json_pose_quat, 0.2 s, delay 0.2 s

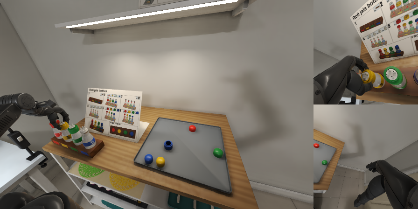R 445 -158 409, 0 0 -100, 100 0 0, 96, tips 15 -12 123, 21 106 124, 4 106 125, -13 107 122, -28 104 102. L 153 800 147, 0 0 -100, -72 -69 0, 37, tips 15 -20 124, 23 -72 125, 6 -72 125, -10 -43 56, -22 -42 51. Base. Camera 120 61 511, 65 58 -49, 63 -77 -7
{"right": {"position": [0.445, -0.158, 0.409], "rotation": [0.001, 0.708, 0.706, 0.001], "gripper": 0.096, "thumb": [0.015, -0.012, 0.123], "index": [0.021, 0.106, 0.124], "middle": [0.004, 0.106, 0.125], "ring": [-0.013, 0.107, 0.122], "little": [-0.028, 0.104, 0.102]}, "left": {"position": [0.153, 0.800, 0.147], "rotation": [0.000, -0.920, 0.392, 0.002], "gripper": 0.037, "thumb": [0.015, -0.020, 0.124], "index": [0.023, -0.072, 0.125], "middle": [0.006, -0.072, 0.125], "ring": [-0.010, -0.043, 0.056], "little": [-0.022, -0.042, 0.051]}, "base": [0.000, 0.000, 0.000]}

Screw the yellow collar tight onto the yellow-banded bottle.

{"right": {"position": [0.446, -0.157, 0.408]}, "left": {"position": [0.154, 0.800, 0.147], "rotation": [-0.001, -1.000, -0.026, 0.001], "gripper": 0.022, "thumb": [0.018, -0.053, 0.113], "index": [0.021, -0.055, 0.120], "middle": [0.006, -0.056, 0.119]}}
